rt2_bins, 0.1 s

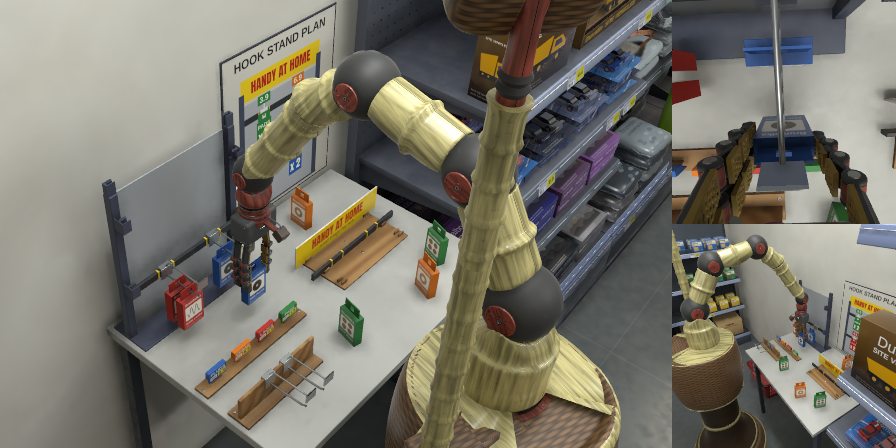R 620 162 132, 1 0 -100, 31 -95 0, 57. Camera -554 788 1447, 61 -44 -66, -54 -84 6

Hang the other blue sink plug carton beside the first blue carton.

0 134 130 128 129 127 128 149
